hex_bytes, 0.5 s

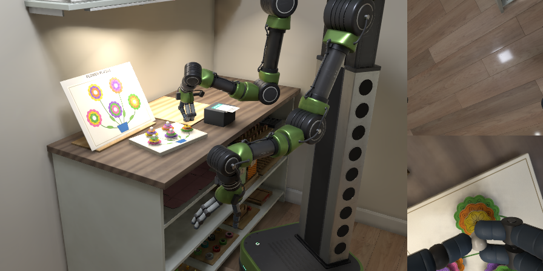R -69 669 1772, 1 100 -1, 47 -2 -89, 3, tips 0 -11 129, 12 8 130, -12 10 130. L 47 773 1137, -34 94 -1, 86 31 40, 126, tips 0 75 145, 12 -74 147, -12 -74 147. Base. Camera 1538, 0 39 92, 100 -1 0

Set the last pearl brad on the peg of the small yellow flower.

8057FB8CB800800800FFF800800800800800800800800800800800800800800800000800800800800800800800800800800800800
